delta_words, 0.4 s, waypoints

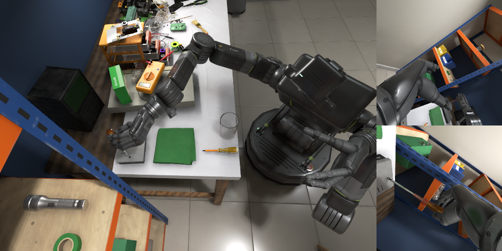R -272 581 307, -98 19 -10, 12 10 -99, 15, tips 15 30 124, 20 60 125, 4 60 124, -13 59 121, -28 57 110. L 252 481 195, -98 -5 22, 22 -8 97, 96, tips 15 12 123, 21 -106 124, 4 -106 125, -13 -107 122, -28 -104 102. Camera 1530, -6 86 51, 100 7 0

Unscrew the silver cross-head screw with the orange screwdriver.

R left 1 near 3 cw 20 close 14t504542479i499471485m501491496r501493498 L right 1 tipaway 0
